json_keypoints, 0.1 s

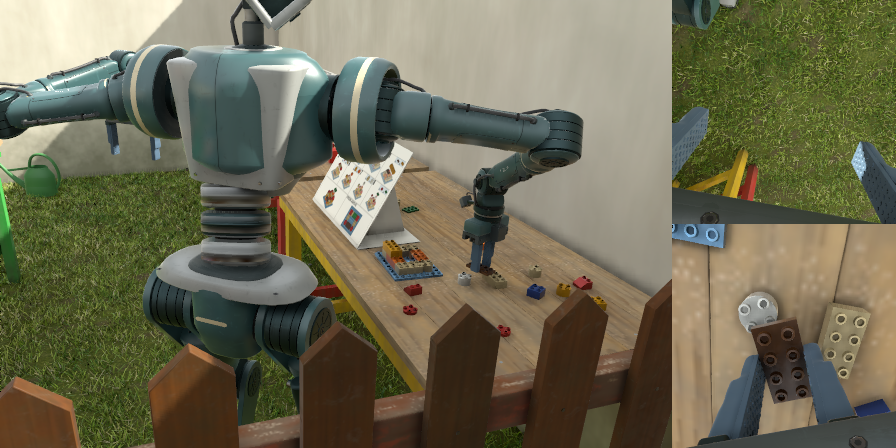R 379 -402 59, 0 1 -100, 86 -50 -1, 31. L 199 431 283, 0 0 -100, -1 100 0, 110. Base. Camera -900 -515 653, 87 33 -37, 36 -93 2
{"right": {"points": [379.3, -403.7, 179.1, 357.4, -389.2, 59.2, 401.5, -414.8, 58.9]}, "left": {"points": [199.5, 431.1, 402.6, 198.7, 496.4, 282.8, 199.7, 366.5, 282.4]}, "base": [0.0, 0.0, 0.000]}

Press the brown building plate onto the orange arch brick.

{"right": {"points": [400.8, -348.8, 181.4, 393.5, -341.0, 61.5, 408.8, -353.8, 61.4]}, "left": {"points": [199.5, 431.2, 402.6, 198.7, 496.5, 282.8, 199.6, 366.5, 282.4]}}
